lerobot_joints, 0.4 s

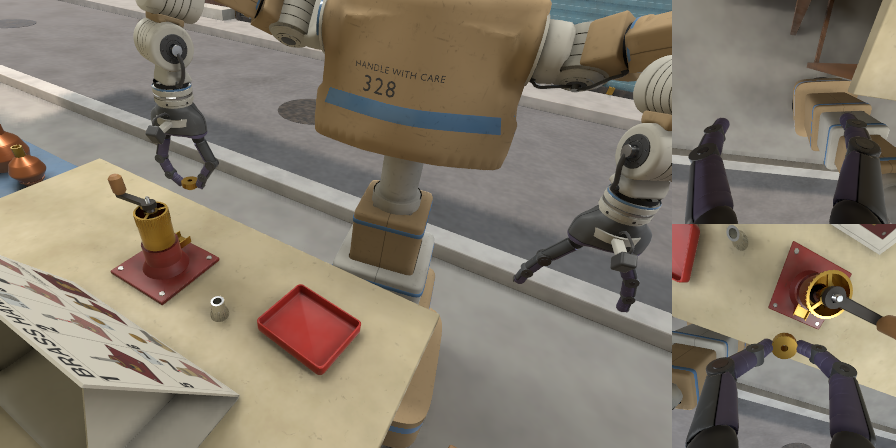R joints 129 47 -129 115 -71 18 -128, 356 -345 987, 1 -1 -100, 18 -98 1, 23, tips 0 -20 146, 0 20 146. L joints -50 136 43 121 -61 14 -110, 337 330 955, 0 0 -100, 0 -100 0, 126, tips 0 75 146, 0 -74 147. Torso joints 509. Base. Camera 842 93 1368, -76 -23 -61, -33 94 6
{"right_j1.pos": 129.4, "right_j2.pos": 46.9, "right_j3.pos": -128.9, "right_j4.pos": 115.4, "right_j5.pos": -71.2, "right_j6.pos": 18.2, "right_j7.pos": -127.6, "right_grip.pos": 18, "right_thumb_x.pos": 0.0, "right_thumb_y.pos": -19.6, "right_thumb_z.pos": 145.6, "right_index_x.pos": 0.0, "right_index_y.pos": 20.0, "right_index_z.pos": 146.3, "left_j1.pos": -50.3, "left_j2.pos": 135.7, "left_j3.pos": 43.3, "left_j4.pos": 121.4, "left_j5.pos": -61.5, "left_j6.pos": 13.9, "left_j7.pos": -110.5, "left_grip.pos": 100, "left_thumb_x.pos": 0.0, "left_thumb_y.pos": 74.5, "left_thumb_z.pos": 146.0, "left_index_x.pos": 0.0, "left_index_y.pos": -74.0, "left_index_z.pos": 146.6, "t1.pos": 509.4, "forward.pos": 0.0, "left.pos": 0.0, "turn_left.pos": 0.0}

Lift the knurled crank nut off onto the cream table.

{"right_j1.pos": 115.5, "right_j2.pos": 47.5, "right_j3.pos": -126.8, "right_j4.pos": 125.6, "right_j5.pos": -65.6, "right_j6.pos": 2.9, "right_j7.pos": -100.7, "right_grip.pos": 6, "right_thumb_x.pos": 0.0, "right_thumb_y.pos": -6.5, "right_thumb_z.pos": 140.7, "right_index_x.pos": 0.0, "right_index_y.pos": 0.0, "right_index_z.pos": 138.3, "left_j1.pos": -50.2, "left_j2.pos": 135.7, "left_j3.pos": 43.3, "left_j4.pos": 121.5, "left_j5.pos": -61.5, "left_j6.pos": 13.9, "left_j7.pos": -110.4, "left_grip.pos": 100, "left_thumb_x.pos": 0.0, "left_thumb_y.pos": 74.5, "left_thumb_z.pos": 146.0, "left_index_x.pos": 0.0, "left_index_y.pos": -74.0, "left_index_z.pos": 146.6, "t1.pos": 509.2, "forward.pos": 0.0, "left.pos": 0.1, "turn_left.pos": 0.0}
